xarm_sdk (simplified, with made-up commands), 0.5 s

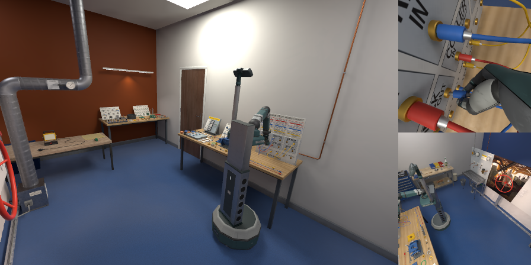R 636 285 960, 41 73 -56, 14 -65 -75, 0, tips 14 42 122, 17 53 123, 7 45 62. Base. Camera -1212 -1176 1711, 46 84 -28, 88 -47 5
arm.set_servo_cartesian([636.1, 284.7, 960.3, -126.7, -21.7, -13.9])
arm.set_gripper_position(0)
arm.move_thumb(14.2, 42.2, 122.1)
arm.move_index(16.7, 52.9, 123.5)
arm.move_middle(6.7, 45.0, 62.4)
base.move(0.0, 0.0, 0.0)

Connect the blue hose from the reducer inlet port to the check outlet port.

arm.set_servo_cartesian([644.1, 286.4, 962.8, -126.5, -21.8, -14.0])
arm.move_thumb(18.7, 65.1, 110.7)
arm.move_index(21.7, 28.6, 110.6)
arm.move_middle(6.7, 45.0, 62.8)
base.move(-0.1, 0.0, 0.0)
